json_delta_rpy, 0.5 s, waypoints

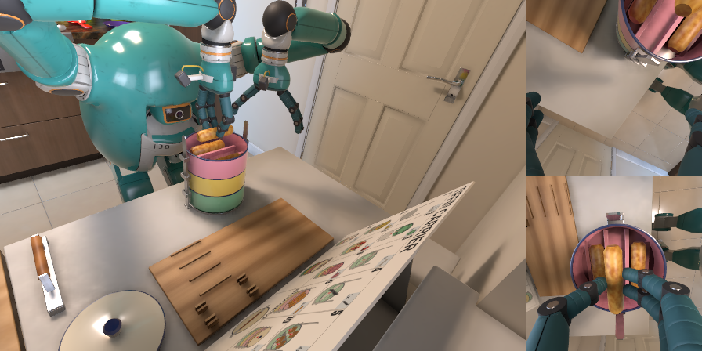R 383 -13 1001, 3 0 -100, -100 0 -3, 16, tips 0 -17 145, 12 17 146, -12 17 146. L 379 143 985, 1 -1 -100, -87 -49 0, 126, tips 0 91 135, 12 -90 136, -12 -91 136. Camera 862 -325 1283, -58 58 -57, 64 76 12

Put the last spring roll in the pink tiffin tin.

{"right": {"position": {"x": -4.8, "y": 5.0, "z": -8.2}, "rotation": {"roll": 0.2, "pitch": 0.2, "yaw": 0.1}, "grip": 0.01, "thumb": {"thumb_x": 0.0, "thumb_y": 7.4, "thumb_z": -2.6}, "index": {"index_x": 0.0, "index_y": -5.0, "index_z": -2.2}, "middle": {"middle_x": 0.0, "middle_y": -5.0, "middle_z": -2.2}}, "left": {"position": {"x": 0.2, "y": -0.4, "z": 0.0}, "thumb": {"thumb_x": 0.0, "thumb_y": 0.0, "thumb_z": -0.1}, "index": {"index_x": 0.0, "index_y": -0.6, "index_z": -0.5}, "middle": {"middle_x": 0.0, "middle_y": 0.5, "middle_z": -0.4}}}
